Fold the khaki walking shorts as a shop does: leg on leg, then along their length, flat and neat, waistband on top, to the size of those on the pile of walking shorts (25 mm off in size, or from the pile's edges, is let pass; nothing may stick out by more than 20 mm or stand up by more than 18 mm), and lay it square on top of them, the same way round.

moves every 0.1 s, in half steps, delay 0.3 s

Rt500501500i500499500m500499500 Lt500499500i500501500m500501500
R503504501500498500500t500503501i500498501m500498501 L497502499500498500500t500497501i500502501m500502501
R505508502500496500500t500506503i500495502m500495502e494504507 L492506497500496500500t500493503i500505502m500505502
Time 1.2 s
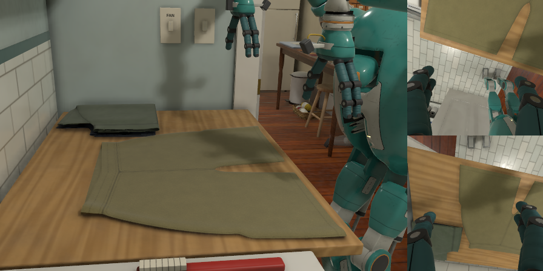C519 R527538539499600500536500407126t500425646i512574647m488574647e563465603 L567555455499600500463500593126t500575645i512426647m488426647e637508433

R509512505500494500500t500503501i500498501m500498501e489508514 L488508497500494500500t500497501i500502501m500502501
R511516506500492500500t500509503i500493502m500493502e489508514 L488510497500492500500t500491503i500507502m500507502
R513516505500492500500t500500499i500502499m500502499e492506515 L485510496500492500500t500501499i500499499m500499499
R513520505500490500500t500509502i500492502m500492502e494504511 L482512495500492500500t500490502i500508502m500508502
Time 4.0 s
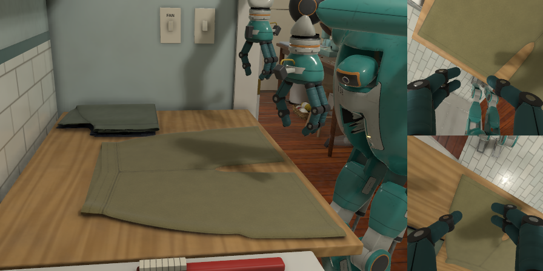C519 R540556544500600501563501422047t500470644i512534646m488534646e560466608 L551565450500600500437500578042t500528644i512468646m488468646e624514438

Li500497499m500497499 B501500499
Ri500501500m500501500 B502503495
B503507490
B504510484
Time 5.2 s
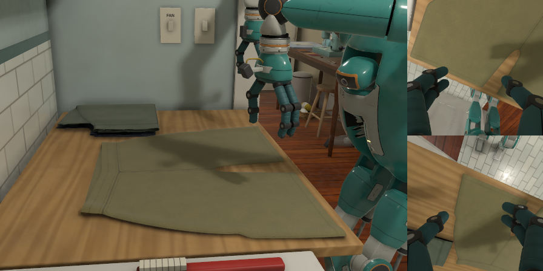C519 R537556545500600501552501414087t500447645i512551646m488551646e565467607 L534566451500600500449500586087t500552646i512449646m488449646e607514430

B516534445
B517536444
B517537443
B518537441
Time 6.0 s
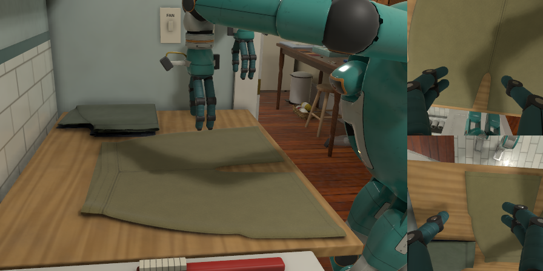C519 R529556551500600501521501402087t500447645i512551646m488551646e576467600 L497566463500600500480500598087t500552646i512449646m488449646e559514419

B517535445
B516533448
B514531451
B513529454
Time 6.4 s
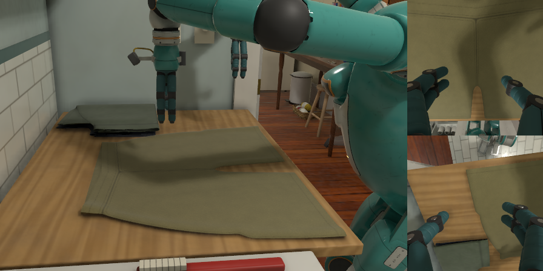C519 R527556554500600501506501400087t500447645i512551646m488551646e581467595 L481565472500600500495500600087t500552646i512449646m488449646e532514420

B512527457
B511524462
B510521467
B508518472
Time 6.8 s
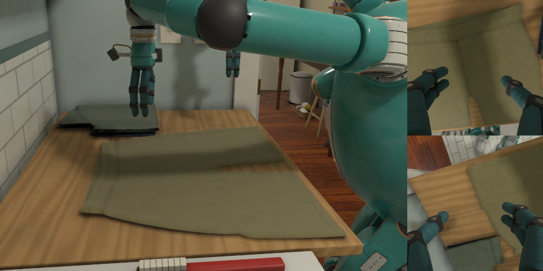C519 R525556558500600501490501400087t500447645i512551646m488551646e584467590 L467566484500600500510500599087t500552646i512449646m488449646e509514424

B506515477
B505511483
B503507489
B502504494
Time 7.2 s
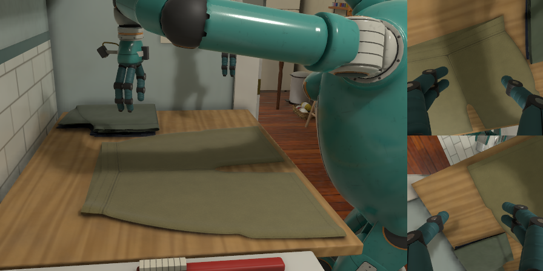C519 R523556561501600501479501402087t500447645i512551646m488551646e586467587 L457566494500600500522500598087t500552646i512449646m488449646e494514429

hold
hold
Rt500501500i500499500m500499500 Lt500499500i500501500m500501500
R505502497500498500500 L495500504500498500500
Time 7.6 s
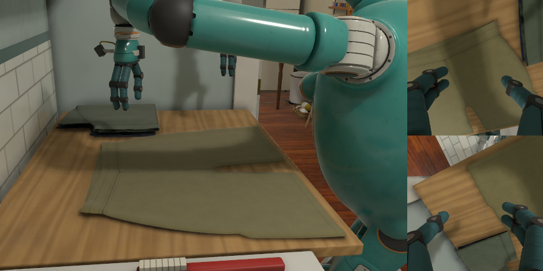C519 R523556562501600501476501403087t500447645i512551646m488551646e586467585 L455566497500600500525500597087t500552646i512449646m488449646e489514432

R511504495498496501500e507506514 L490502511500496500500t500498500
R514508496498494501500t500505500i500496500m500496500 L487502515498494501500t500495500i500503500m500503500
R516512497498492501500t500503500i500497500m500497500 L486504518498492501500t500498500
R517512494498492501500t500507500i500494500m500494500 L486506518498492501500t500495500i500505500m500505500
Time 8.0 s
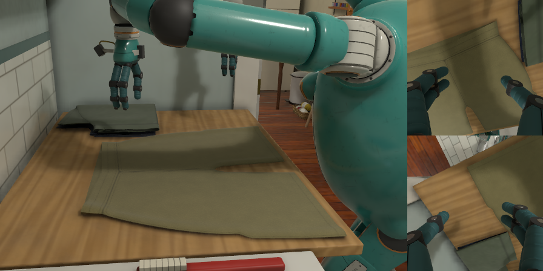C519 R524556562501600501477501403086t500448645i512551646m488551646e587467585 L455566497500600500524500597086t500552646i512449646m488449646e489514432

R519514493497490499500t500501500i500498500m500498500 L484510518498490501500t500499500i500503500m500503500
R519520493497490499500t500502500i500496500m500496500 L482512519498490501500t500497500i500504500m500504500
R519526493498490501500t500508500i500492500m500492500 L481516520498490501500t500491499i500509500m500509500
R520530495498488501500t500499500i500498500m500498500 L481520520498488501500t500501500i500501500m500501500
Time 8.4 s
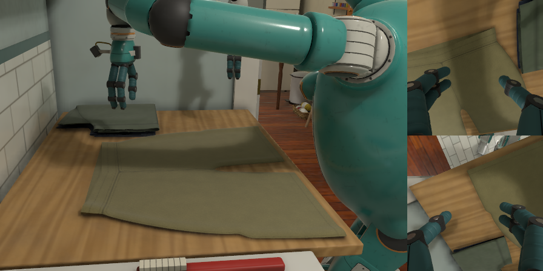C519 R527559561500600500482500402078t500452645i512548646m488548646e588468588 L452567501500600499519501598079t500548646i512452646m488452646e488515437

R519532493497488499500t500507500i500493500m500493500 L482524522497488499500t500495500i500506500m500506500
R519536493497488499500t500499500i500501500m500501500 L482528522497488499500t500502500i500499500m500499500
R518540496498488501500i500499500m500499500 L482530519498488501500i500501500m500501500
R517544494496488502500t500499500i500501500m500501500 L482534517499488503500t500501500
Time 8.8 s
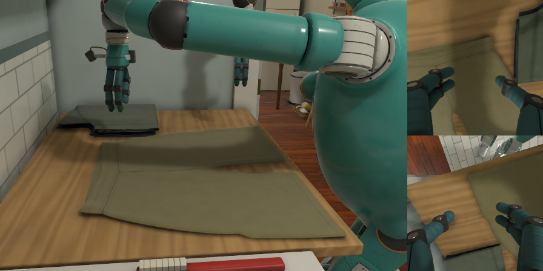C519 R531564559500600498491498400067t500457645i512542646m488542646e589469590 L448570505500600497510503599067t500542645i512458646m488458646e487516444

R517546494496488500500t500501500i500499500m500499500 L483536517498486501500
R514546498497488499500t500505500i500497500m500497500 L485536516498486501500t500495500i500504500m500504500
R513546499498488501500t500503500i500498500m500498500 L486538518498488501500t500497500i500503500m500503500
R512546497498488501500t500506500i500495500m500495500 L487538515498490501500t500494500i500504500m500504500
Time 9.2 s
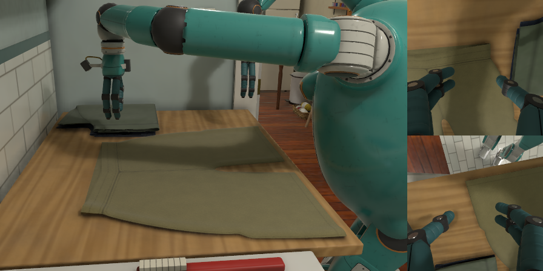C519 R535574558500600496501496400067t500457645i512541646m488541646e588472592 L443577509500600495500505600068t500544645i512459646m488459646e487520452

R510544498498490501500t500502500i500498500m500498500 L488536512498490501500t500488498i500510499m500510499
R509544500498492501500t500505500i500496500m500496500 L489536510498492501500t500497500i500502500m500502500
R509542500t500501500i500499500m500499500 L491536509498494501500t500494499i500506499m500506499
R506542499t500504500i500497500m500497500 L493538508t500504501i500498501m500498501
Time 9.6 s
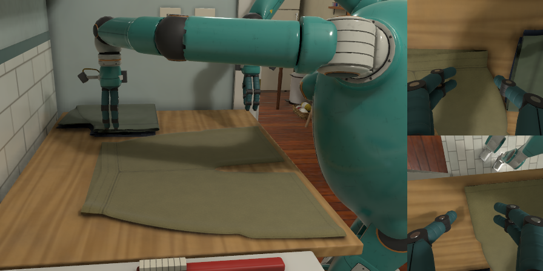C519 R538584557501600494510494401058t500462646i512537647m488537647e584477594 L440586513501600494491506599059t500539645i512462646m488462646e488524460

R504542498t500501500i500499500m500499500 L494538507t500502501i500499501m500499501
R502540499t500499500 L495538504
R503532501t500499500 L495532504
R503518501 L496518502
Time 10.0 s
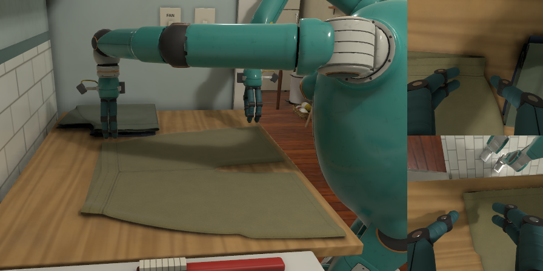C519 R540593557501600493513493401053t500465646i512535647m488535647e580481594 L438594514501600493487507599051t500534645i512467646m488467646e490529466

hold
hold
hold
R500504500 L500504500
